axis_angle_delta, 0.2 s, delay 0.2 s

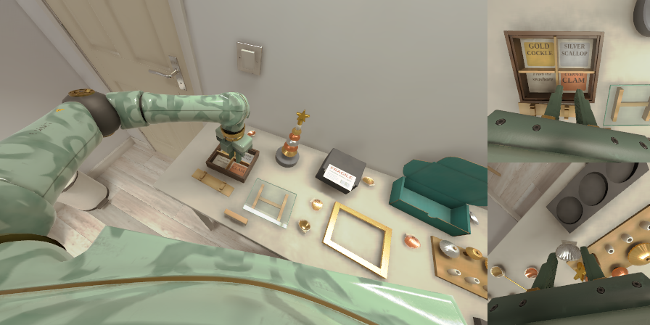R 86 -740 74, 3 -7 -100, 70 72 -3, 41. L 443 101 78, 0 0 -100, -49 -87 0, 22. Base. Camera 120 12 552, 54 10 -84, 18 -98 0

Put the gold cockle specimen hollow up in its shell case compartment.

right position: 6.0 6.4 2.6; rotation: 0.02 0.09 1.00 19.1; gripper: 3.8
left position: -3.3 -5.2 0.0; rotation: -0.01 -0.01 -1.00 31.8; gripper: 3.0
base: 0.0 0.0 0.0
